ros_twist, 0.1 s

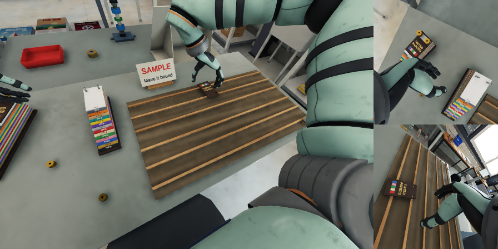R 485 -286 116, -1 6 -100, -54 -84 -4, 68, tips 13 -1 104, 18 80 105, 3 80 105. L 571 211 148, -10 -72 -69, -25 -65 72, 30, tips 13 -18 104, 20 -60 106, 5 -61 105. Base. Head -26 46. Camera 175 -35 428, 46 -30 -84, -42 -90 9

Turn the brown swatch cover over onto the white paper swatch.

right_twist: {linear: {x: 0.105, y: -0.161, z: -0.027}, angular: {x: -0.10, y: -0.02, z: 1.49}}
right_gripper: {position: 0.069}
right_thumb: {thumb_x: 0.000, thumb_y: 0.000, thumb_z: 0.000}
right_index: {index_x: 0.000, index_y: 0.000, index_z: 0.000}
right_middle: {middle_x: 0.000, middle_y: 0.000, middle_z: 0.000}
left_twist: {linear: {x: 0.000, y: 0.000, z: 0.000}, angular: {x: 0.00, y: 0.00, z: 0.00}}
left_gripper: {position: 0.030}
left_thumb: {thumb_x: 0.000, thumb_y: 0.000, thumb_z: 0.000}
left_index: {index_x: 0.000, index_y: 0.000, index_z: 0.000}
left_middle: {middle_x: 0.000, middle_y: 0.000, middle_z: 0.000}
cmd_vel: {linear: {x: 0.000, y: 0.000}, angular: {z: 0.00}}
head: {pan: 0.00, tilt: 0.00}
